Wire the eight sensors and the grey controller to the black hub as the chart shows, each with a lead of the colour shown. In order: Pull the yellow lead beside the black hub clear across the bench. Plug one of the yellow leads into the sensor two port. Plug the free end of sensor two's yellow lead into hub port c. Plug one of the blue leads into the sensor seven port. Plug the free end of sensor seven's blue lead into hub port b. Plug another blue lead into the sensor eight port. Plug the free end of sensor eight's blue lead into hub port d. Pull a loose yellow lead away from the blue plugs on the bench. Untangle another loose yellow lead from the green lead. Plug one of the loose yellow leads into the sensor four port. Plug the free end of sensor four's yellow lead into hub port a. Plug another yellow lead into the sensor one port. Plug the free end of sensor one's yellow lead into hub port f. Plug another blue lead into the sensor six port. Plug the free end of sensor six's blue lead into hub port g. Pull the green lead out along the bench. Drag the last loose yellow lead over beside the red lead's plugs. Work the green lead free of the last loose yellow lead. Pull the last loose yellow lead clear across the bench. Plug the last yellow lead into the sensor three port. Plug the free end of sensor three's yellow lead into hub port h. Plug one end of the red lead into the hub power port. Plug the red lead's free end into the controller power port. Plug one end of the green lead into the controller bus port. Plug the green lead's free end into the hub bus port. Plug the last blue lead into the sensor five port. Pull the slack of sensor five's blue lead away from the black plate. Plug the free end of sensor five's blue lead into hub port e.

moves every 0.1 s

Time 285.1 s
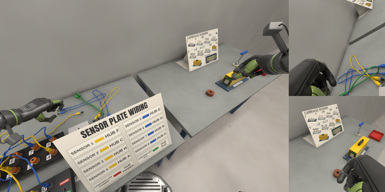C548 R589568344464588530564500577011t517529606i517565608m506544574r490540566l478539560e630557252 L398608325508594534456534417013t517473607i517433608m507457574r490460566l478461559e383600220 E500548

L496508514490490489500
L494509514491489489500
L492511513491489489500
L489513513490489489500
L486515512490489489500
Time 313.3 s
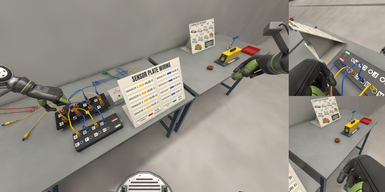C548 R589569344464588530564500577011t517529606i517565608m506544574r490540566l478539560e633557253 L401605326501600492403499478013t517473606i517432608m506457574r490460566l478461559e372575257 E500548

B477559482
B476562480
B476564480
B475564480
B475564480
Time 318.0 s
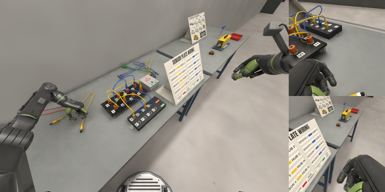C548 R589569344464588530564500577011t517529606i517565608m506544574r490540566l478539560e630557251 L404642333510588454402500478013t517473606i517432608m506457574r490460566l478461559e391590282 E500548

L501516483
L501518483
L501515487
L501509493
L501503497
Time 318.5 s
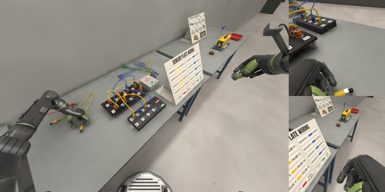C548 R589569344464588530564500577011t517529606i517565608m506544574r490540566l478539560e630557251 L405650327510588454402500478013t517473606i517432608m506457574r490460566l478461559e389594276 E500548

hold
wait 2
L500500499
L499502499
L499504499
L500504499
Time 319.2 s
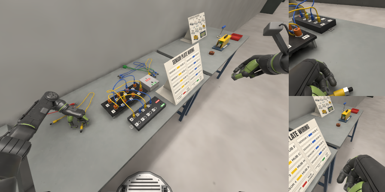C548 R589569344464588530564500577011t517529606i517565608m506544574r490540566l478539560e630557251 L405651327510588454402500478013t517473606i517432608m506457574r490460566l478461559e389594276 E500548

L500505499
L500505499
L500504499
L500504499
L500505499
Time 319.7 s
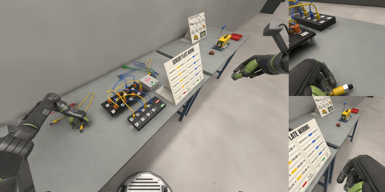C548 R589569344464588530564500577011t517529606i517565608m506544574r490540566l478539560e630557251 L405654327510588454402500478013t517473606i517432608m506457574r490460566l478461559e390595277 E500548

L500505499
L500499499
Lm501500501
hold
hold
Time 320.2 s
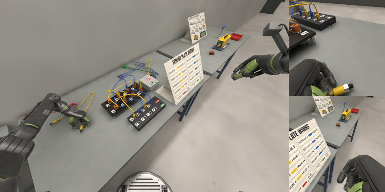C548 R589569344464588530564500577011t517529606i517565608m506544574r490540566l478539560e630557251 L405654327510588454402500478013t517473606i518433608m507457574r490460566l478461559e391595277 E500548

Li500501500
Lm499499500
Lt500495500i500505500
hold
Li500505500
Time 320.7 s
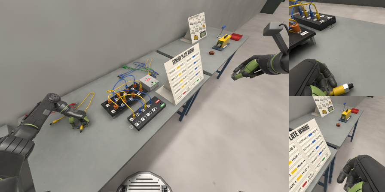C548 R589569344464588530564500577011t517529606i517565608m506544574r490540566l478539560e630557251 L405654327510588454402500478008t517470606i518436608m506456574r490460566l478461559e390595277 E500548

L500500499i500505500
Lt500499500i500505500
Lt500498500i501505500
Lt500497500i501505500
Lt500500499i500501499
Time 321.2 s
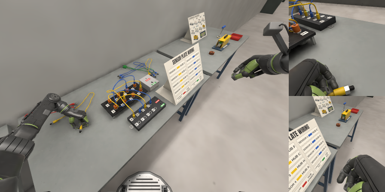C548 R589569344464588530564500577011t517529606i517565608m506544574r490540566l478539560e630557251 L405654327510588454402500478003t517467607i519442608m506456574r490460566l478461559e390595277 E500548

Lt500498498i500503498m500500498r500500499l501500499
Lt501496497i501505496m500500497r500500497l501500497
L499500499t501496498i501504498m500500497
Lt500498499i500503499m500500497r500500497l501500497
Lt500499500m500500497r500500497
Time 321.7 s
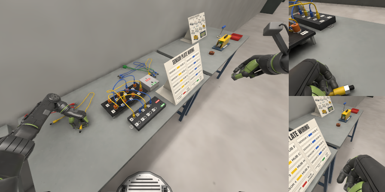C548 R589569344464588530564500577011t517529606i517565608m506544574r490540566l478539560e630557251 L405654327510588454402500478002t518466605i519442607m506456571r490460563l479461556e391595277 E500548

L500500499t500498499m500500497l500499498
Li501504499m500500497r500499498
Lt500497498m500500497r500499498l500499498
Lt500496498i501505498m500500497r500499497
Li501506498m500500497l500499498
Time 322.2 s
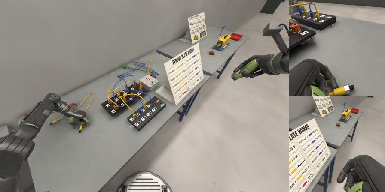C548 R589569344464588530564500577011t517529606i517565608m506544574r490540566l478539560e630557251 L405654327510588454402500478002t518466606i519442607m506456566r490459559l479460553e391595277 E500548

Lt500495498i501506497r500499498
Lm500499498l500499499
Lr499499499l500499499
L500497498t501493497i501508497r499499499
L500484498t501488494i502512493m500500501
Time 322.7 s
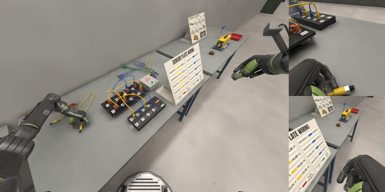C548 R589569344464588530564500577011t517529606i517565608m506544574r490540566l478539560e630557251 L405654327510588454402500478002t518466606i519442608m506455563r490458557l478458551e390595277 E500548

L500469499
L500457500501499500500t501493497i501507496m501500500r500499499
L501451500501498501500t501494497i501506497
L502448500500496501500m500500499e483481493
L503448501500494501500t501493496i502508496e482477493
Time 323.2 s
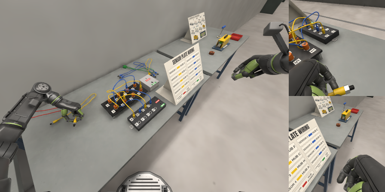C548 R589569344464588530564500577011t517529606i517565608m506544574r490540566l478539560e630557251 L405632327510589455403499475002t518466606i518443608m507455563r490457556l478458551e383589272 E500548

L503448501500492501500t501491496i502509495
L504448501500490501500t501490495i502511494
L505448502501488502500t501491496i501509495
L505451502501487503500t501493497i501508496
L506462502501485503500t501494497i500506496
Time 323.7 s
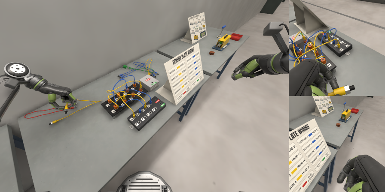C548 R589568344464588530564500577011t517529606i517565608m506544574r490540566l478539560e630557251 L408604329515590459410495457002t518466606i519443608m506455563r490457556l478458551e376579269 E500548

L507475503501483503500
L507488503501483503500
L507496503501483503500
L507499503501482504500
L506499503501482504500
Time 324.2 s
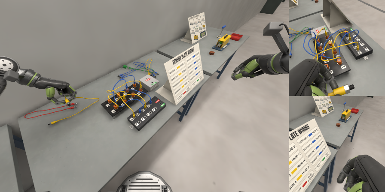C548 R589568344464588530564500577011t517529606i517565608m506544574r490540566l478539560e630557251 L412597331521592466429491430002t518466606i518442607m506455563r490457556l478458551e372575262 E500548

L507499503502483503500
L507499503502483504500
L507499502502483504500
L507499502502484503500
L506499502501487503500
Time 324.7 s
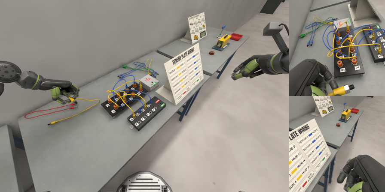C548 R589568344464588530564500577011t517529606i517565608m506544574r490540566l478539560e630557251 L416597333524594477456489411002t518466606i518442607m506455563r490457556l478458551e368571256 E500548

L504499501501490502500
hold
hold
L500499499500500500500
hold
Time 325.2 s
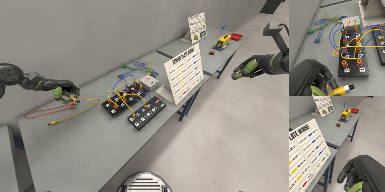C548 R589568344464588530564500577011t517529606i517565608m506544574r490540566l478539560e630557252 L417597334524595479464489407002t518466606i518442607m506455563r490457556l478458551e368570255 E500548

hold
B500504499
B501508498
B501508497
hold
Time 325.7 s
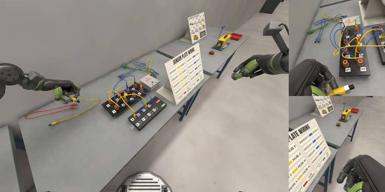C548 R589569344464588530564500577011t517529606i517565608m506544574r490540566l478539560e630557252 L417597334524595479464489407002t518466606i518442607m506455563r490457556l478458551e368570255 E500548

hold
hold
hold
hold
hold
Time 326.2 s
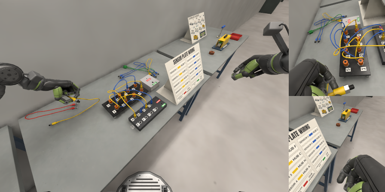C548 R589569344464588530564500577011t517529606i517565608m506544574r490540566l478539560e630557252 L417597334524595479464489407002t518466606i518442607m506455563r490457556l478458551e368570255 E500548

hold
hold
hold
L505499501503501504500
L510499503506502508500
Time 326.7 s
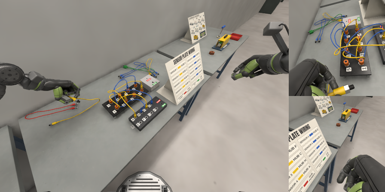C548 R589568344464588530564500577011t517529606i517565608m506544574r490540566l478539560e630557252 L418598335522596481464490407002t518466606i518442607m506455563r490457556l478458551e368571255 E500548

L514500505507503512500
L515500506508504514500
L517500507509504514500
L517500507510504514500
L516501506510504514500
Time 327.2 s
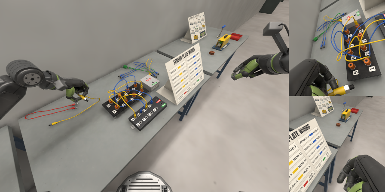C548 R589569344464588530564500577011t517529606i517565608m506544574r490540566l478539560e630557251 L425598339497600496460495409002t518466606i518442607m506455563r490457556l478458551e372575263 E500548

L516501506510504514500
L516501506510503515500
L516501507509503515500
L516502507509504514500
L516502506509504514500
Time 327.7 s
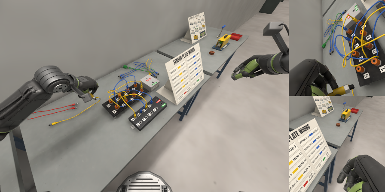C548 R589569344464588530564500577011t517529606i517565608m506544574r490540566l478539560e630557251 L433599344470594514454499411002t518466606i518442607m506455563r490457556l478458551e378580273 E500548

L516502506510504514500
L516502506510504514500
L515502506509504515500
L515502507509504515500
L515502507510504514500
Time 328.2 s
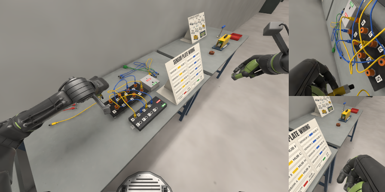C548 R589569344464588530564500577011t517529606i517565608m506544574r490540566l478539560e630557251 L441600349448579533448501415002t518466606i518442607m506455563r490457556l478458551e387585282 E500548

L515502507510504514500
L515503506509504514500
L515504506509504514500
L514505507510504514500
L514509507509504514500
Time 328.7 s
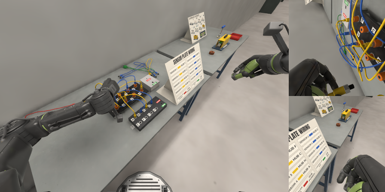C548 R589569344464588530564500577011t517529606i517565608m506544574r490540566l478539560e630557251 L449602354433555549442501419002t518466606i518442607m506455563r490457556l478458551e396589288 E500548

L512521505508503512500
L508533504506502509500e508512498
L503533501503502505500i501508496
L500525500t500495498i501507497
L499514499
